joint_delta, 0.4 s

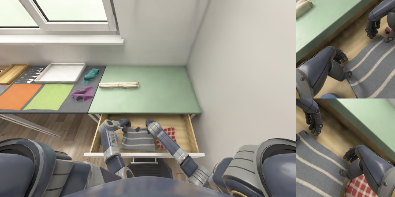R joints -40 -2 1 80 -12 -53 39, 364 1 704, -18 8 -98, 98 11 -17, 38, tips 15 20 124, 21 74 125, 4 74 125, -13 74 122, -28 76 109. L joints 84 -18 -53 84 17 -64 -52, 369 164 704, -21 -19 -96, -95 29 15, 39, tips 15 -20 124, 21 -74 125, 4 -74 125, -12 -74 122, -28 -76 110. Torso joints 645. Base. Head 0 54. Camera 105 0 1496, 58 0 -81, 0 -100 0

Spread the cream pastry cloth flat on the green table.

R501492496561501453492502t500499500i500501500m500501500r500501500l500501500 L483485511563489459516502t500500500i500499500m500500500r500500500l500500500 B500500500
